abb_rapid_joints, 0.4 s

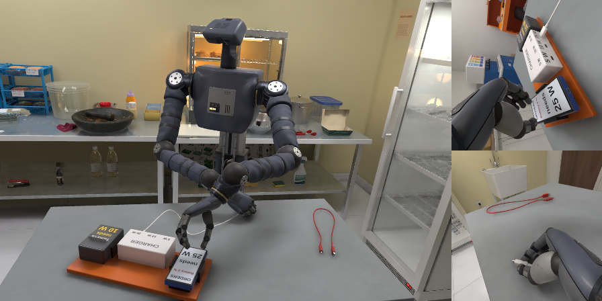R joints 35 -1 -66 75 73 -56 -1, 334 227 13, -61 29 -74, 43 90 0, 0, tips 17 34 124, 17 52 125, 6 43 71, -10 40 63, -21 39 56. L joints 54 23 -44 65 55 -50 -59, 743 157 111, 54 20 -82, -35 94 0, 28, tips 15 -25 124, 21 -68 126, 4 -68 125, -12 -69 122, -28 -71 109. Torso joints 772. Base. Camera 1413 431 666, -89 -27 -35, -31 95 6
T_ROB_R: MoveAbsJ [34.8,-1.3,-65.9,74.8,73.5,-55.6,-0.6], vmax, fine, tool0;
T_ROB_R: g_MoveTo 0.0;
T_ROB_R: Set_thumb [16.7,33.8,124.2];
T_ROB_R: Set_index [16.5,52.0,125.5];
T_ROB_R: Set_middle [6.0,43.3,71.1];
T_ROB_R: Set_ring [-9.7,40.3,62.9];
T_ROB_R: Set_little [-20.7,39.0,56.5];
T_ROB_L: MoveAbsJ [53.7,22.6,-44.5,64.6,54.8,-49.5,-59.1], vmax, fine, tool0;
T_ROB_L: g_MoveTo 27.9;
T_ROB_L: Set_thumb [15.0,-25.4,124.2];
T_ROB_L: Set_index [21.2,-68.2,125.7];
T_ROB_L: Set_middle [4.1,-68.2,125.5];
T_ROB_L: Set_ring [-12.5,-68.7,121.7];
T_ROB_L: Set_little [-27.6,-70.7,109.4];
Set_torso [771.5];
Set_base [0.0,0.0,0.0];

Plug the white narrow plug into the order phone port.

T_ROB_R: MoveAbsJ [36.3,-0.6,-66.6,76.9,73.9,-55.7,1.7], vmax, fine, tool0;
T_ROB_R: Set_thumb [16.7,52.9,117.2];
T_ROB_R: Set_index [20.3,32.5,116.8];
T_ROB_R: Set_middle [6.0,43.4,66.0];
T_ROB_R: Set_ring [-9.7,40.3,58.9];
T_ROB_R: Set_little [-20.7,39.1,53.2];
T_ROB_L: g_MoveTo 28.3;
T_ROB_L: Set_thumb [15.2,-25.9,124.9];
T_ROB_L: Set_index [20.9,-68.5,125.6];
T_ROB_L: Set_middle [4.1,-68.6,125.4];
T_ROB_L: Set_ring [-12.4,-69.0,121.7];
T_ROB_L: Set_little [-27.6,-71.1,109.4];
